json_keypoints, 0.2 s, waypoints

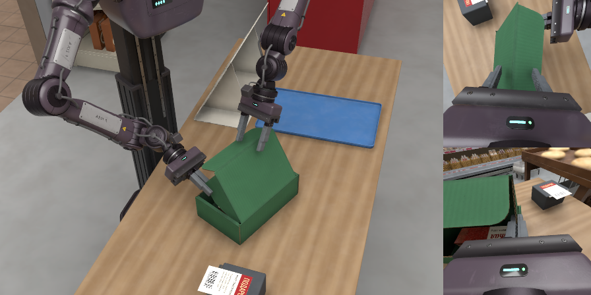R 491 -182 134, 93 12 -36, 13 -99 0, 2. L 488 -30 213, 12 -49 -86, -99 -11 -8, 66. Base. Camera 1316 -760 1168, -60 45 -66, 64 77 -5
{"right": {"points": [380.4, -195.9, 177.4, 490.0, -170.9, 134.1, 492.8, -192.9, 134.2]}, "left": {"points": [472.7, 29.2, 316.6, 445.1, -34.7, 209.8, 530.3, -25.4, 216.8]}, "base": [0.0, 0.0, 0.000]}

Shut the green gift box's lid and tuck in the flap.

{"right": {"points": [380.3, -195.8, 177.2, 490.2, -172.3, 134.0, 492.7, -192.2, 134.1]}, "left": {"points": [477.3, 29.8, 302.4, 455.7, -32.5, 195.5, 528.9, -24.5, 201.7]}, "base": [0.2, -0.1, 0.000]}
